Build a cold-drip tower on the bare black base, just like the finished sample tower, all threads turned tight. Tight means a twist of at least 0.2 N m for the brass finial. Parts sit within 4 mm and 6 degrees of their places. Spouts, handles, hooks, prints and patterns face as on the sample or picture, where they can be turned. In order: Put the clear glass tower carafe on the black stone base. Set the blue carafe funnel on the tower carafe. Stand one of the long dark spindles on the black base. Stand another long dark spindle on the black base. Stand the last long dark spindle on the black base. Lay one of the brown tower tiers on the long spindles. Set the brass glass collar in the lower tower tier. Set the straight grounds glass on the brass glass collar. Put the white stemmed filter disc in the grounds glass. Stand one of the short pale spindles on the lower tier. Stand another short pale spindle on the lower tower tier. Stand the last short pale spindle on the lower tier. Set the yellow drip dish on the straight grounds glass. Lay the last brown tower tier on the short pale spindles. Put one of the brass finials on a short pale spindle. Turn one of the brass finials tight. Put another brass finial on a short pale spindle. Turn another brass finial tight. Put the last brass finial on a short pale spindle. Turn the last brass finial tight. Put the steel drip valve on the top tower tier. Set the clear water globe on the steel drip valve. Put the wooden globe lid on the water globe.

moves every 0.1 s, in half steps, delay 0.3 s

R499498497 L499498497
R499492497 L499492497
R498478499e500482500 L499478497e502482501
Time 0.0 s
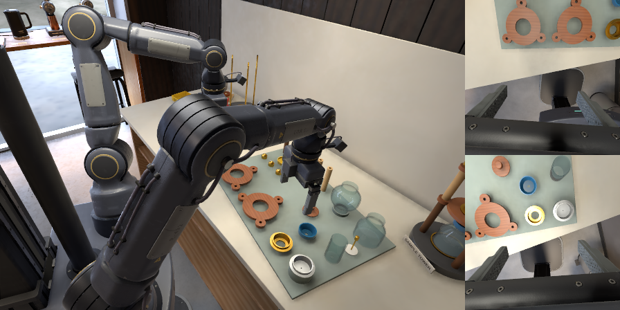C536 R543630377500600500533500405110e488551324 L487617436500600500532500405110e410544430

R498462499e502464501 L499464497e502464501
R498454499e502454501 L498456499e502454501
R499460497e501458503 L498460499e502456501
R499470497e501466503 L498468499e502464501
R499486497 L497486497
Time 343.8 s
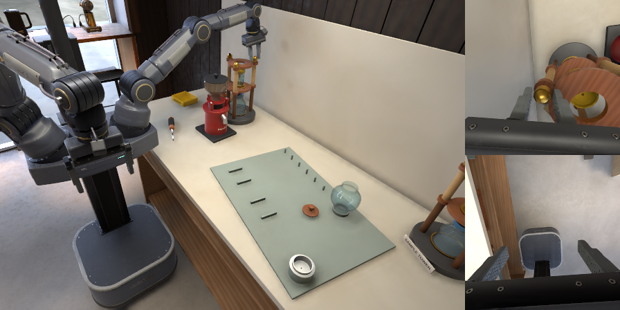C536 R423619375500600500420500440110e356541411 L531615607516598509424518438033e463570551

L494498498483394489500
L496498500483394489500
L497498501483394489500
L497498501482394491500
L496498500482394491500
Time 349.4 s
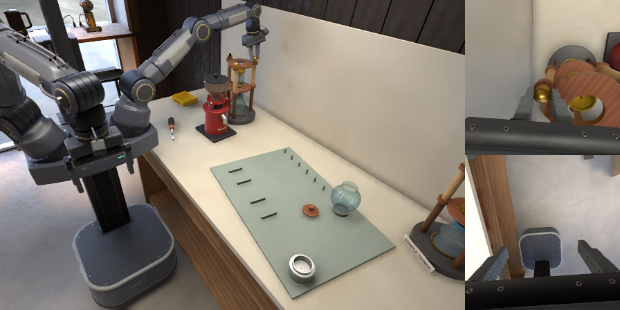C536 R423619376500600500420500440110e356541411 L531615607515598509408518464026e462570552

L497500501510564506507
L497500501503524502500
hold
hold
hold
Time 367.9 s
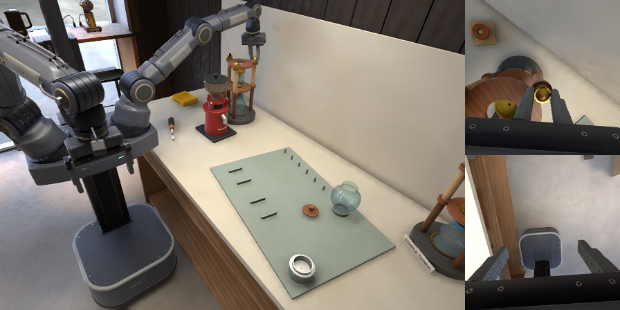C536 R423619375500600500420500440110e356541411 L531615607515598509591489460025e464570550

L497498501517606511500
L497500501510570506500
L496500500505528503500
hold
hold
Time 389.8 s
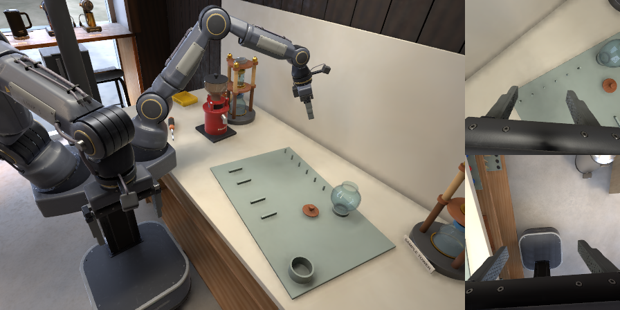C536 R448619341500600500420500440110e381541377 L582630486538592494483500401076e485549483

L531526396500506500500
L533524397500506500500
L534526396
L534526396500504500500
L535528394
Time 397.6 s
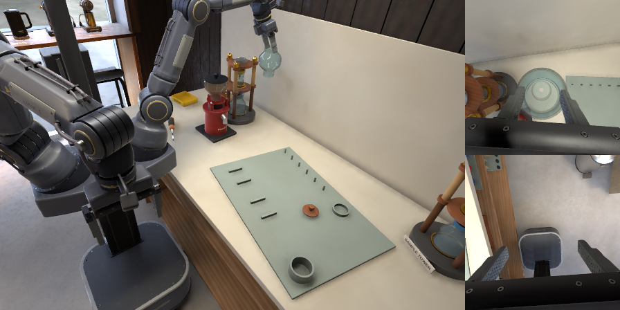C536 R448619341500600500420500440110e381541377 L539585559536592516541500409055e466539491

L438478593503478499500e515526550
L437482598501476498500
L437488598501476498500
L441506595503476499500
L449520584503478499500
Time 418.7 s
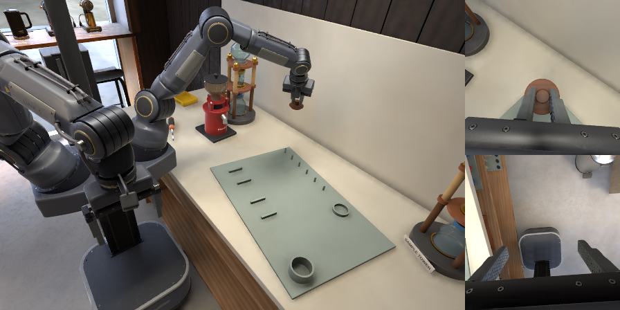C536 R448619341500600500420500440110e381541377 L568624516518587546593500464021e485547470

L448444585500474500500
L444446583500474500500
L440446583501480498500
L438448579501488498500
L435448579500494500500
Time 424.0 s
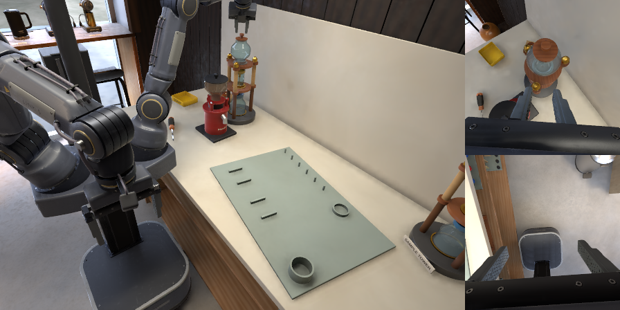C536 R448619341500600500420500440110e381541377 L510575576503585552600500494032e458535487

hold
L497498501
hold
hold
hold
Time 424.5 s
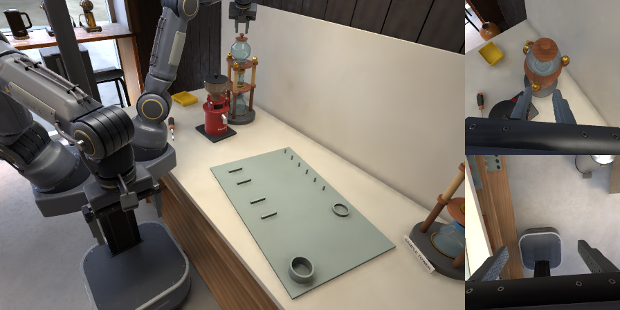C536 R448619341500600500420500440110e381541377 L510575576503585552600500494032e458535487

hold
hold
hold
hold
hold
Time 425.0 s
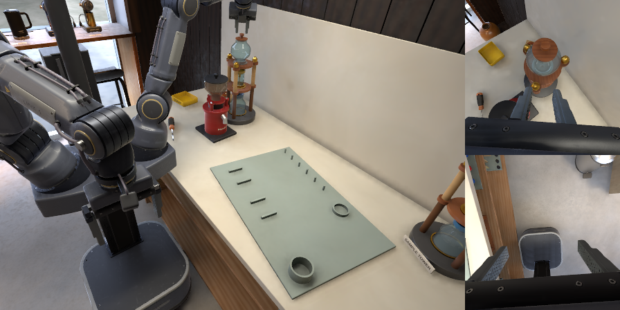C536 R448619341500600500420500440110e381541377 L510575576503585552600500494032e458535487

done
